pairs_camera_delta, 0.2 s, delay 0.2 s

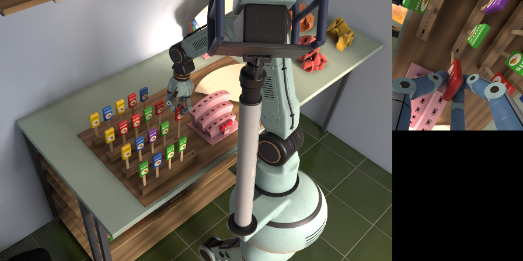R -66 -81 1505, -10 70 70, -68 -57 47, 9, tips 0 -21 147, 7 4 147, -7 4 147. Base. Camera 1242, 6 -68 -73

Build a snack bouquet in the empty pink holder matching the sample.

position x=+80 y=-41 z=-4 rotation rx=-3.2 ry=-2.2 rz=+1.9 grip=-3 thumb thumb_x=+0 thumb_y=+16 thumb_z=-8 index index_x=-20 index_y=-11 index_z=-15 middle middle_x=+18 middle_y=-11 middle_z=-14
